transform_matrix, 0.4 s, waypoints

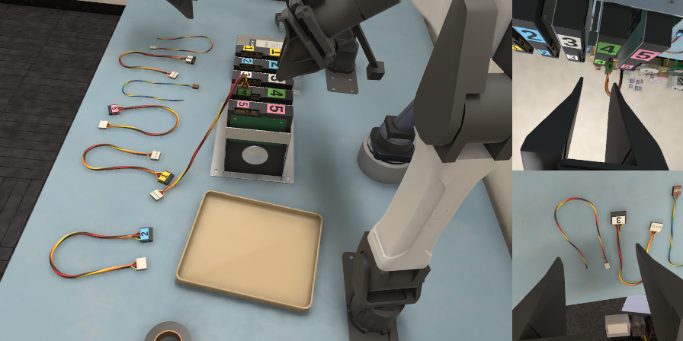R 399 -293 118, -4 3 -100, -2 100 3, 75. L 215 3 194, 76 -4 -65, 5 100 0, 30. Camera 272 589 620, -4 -66 -75, -99 -5 9
right matrix: -0.999 -0.016 -0.039 0.399 -0.018 0.999 0.030 -0.293 0.038 0.031 -0.999 0.118; gripper: 0.075
left matrix: -0.645 0.052 0.762 0.215 0.037 0.999 -0.037 0.003 -0.763 0.004 -0.646 0.194; gripper: 0.030

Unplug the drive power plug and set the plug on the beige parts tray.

left matrix: -0.653 -0.001 0.757 0.263 0.015 1.000 0.015 0.023 -0.757 0.021 -0.653 0.164
